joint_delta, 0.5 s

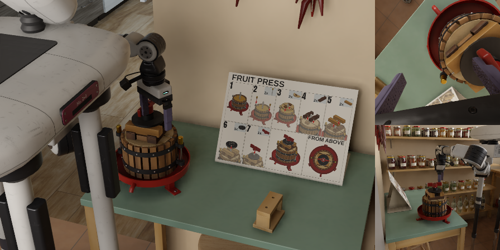R joints -51 108 70 138 63 88 -59, 509 -121 262, 0 -1 -100, 52 85 -1, 105. Torso joints 631. Base. Camera -825 -750 1113, 80 32 -51, 36 -93 -3

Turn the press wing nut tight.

R466475544401547532563501 B500500500
